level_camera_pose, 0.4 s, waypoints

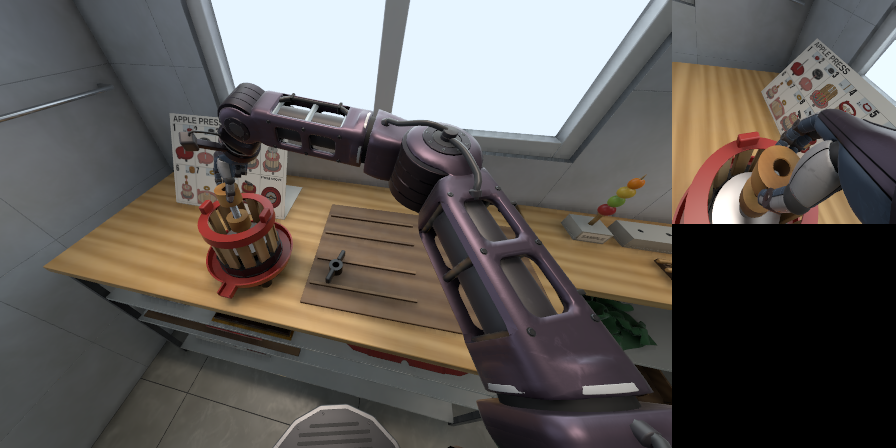R -230 281 385, -24 95 -17, -53 2 85, 40, tips 12 12 105, 20 65 105, 5 65 105, -8 35 48, -18 34 44. Base. Camera 526, 0 70 71, 100 0 0
R442570346476595483447502585040t500500500i500500500m500500500r500500500l500500500 B500500500

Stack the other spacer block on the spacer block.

R442579346476595483447502585026t501521496i499491498m499489497
